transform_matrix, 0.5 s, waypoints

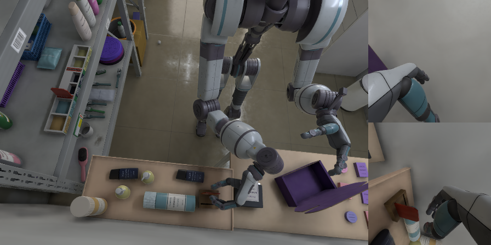R 701 -171 141, 0 -87 -50, 100 0 0, 22, tips 21 37 153, 30 80 154, 6 79 154. L 571 136 377, 61 -78 15, -79 -61 4, 119, tips 21 13 152, 30 -130 154, 6 -130 154. Base. Camera 760 -348 1045, -37 4 -93, -5 100 6
right matrix: 0.003 1.000 0.001 0.701 0.497 0.000 -0.868 -0.171 -0.868 0.003 -0.497 0.141; gripper: 0.022; thumb: 0.021 0.037 0.153; index: 0.030 0.080 0.154; middle: 0.006 0.079 0.154
left matrix: -0.060 -0.788 0.612 0.571 0.139 -0.614 -0.777 0.136 0.988 0.039 0.147 0.377; gripper: 0.119; thumb: 0.021 0.013 0.152; index: 0.030 -0.130 0.154; middle: 0.006 -0.130 0.154
base: 0.000 0.000 0.000

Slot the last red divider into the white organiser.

right matrix: 0.002 1.000 0.003 0.703 0.499 0.002 -0.867 -0.170 -0.867 0.004 -0.499 0.080
left matrix: -0.060 -0.788 0.612 0.571 0.140 -0.614 -0.777 0.137 0.988 0.039 0.147 0.377
